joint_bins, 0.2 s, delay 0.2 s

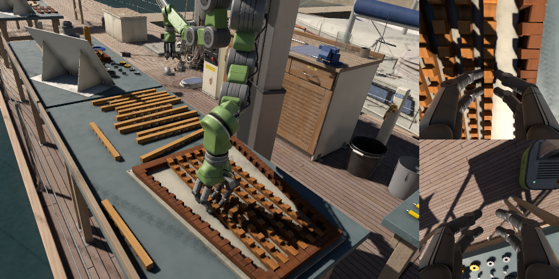R joints 72 -13 80 42 127 139 -35, 215 -606 86, 0 0 -100, 0 100 0, 23, tips 18 -19 146, 18 19 146, -18 19 146, -18 -19 146. L joints 63 5 47 54 129 136 -94, 299 618 33, 0 0 -100, 94 34 0, 18, tips 18 17 147, 18 -17 147, -18 -17 147, -18 16 146. Torso joints 736. Base. Camera 523 1213 633, -27 -81 -52, -96 28 7

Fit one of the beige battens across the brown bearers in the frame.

128 128 128 128 128 128 128 46 128 128 128 128 128 128 128 128 128 128 128 128 110 115 141 135 117 142 135 44 128 128 128 128 128 128 128 127 128 128 128 128 128 128 128 128
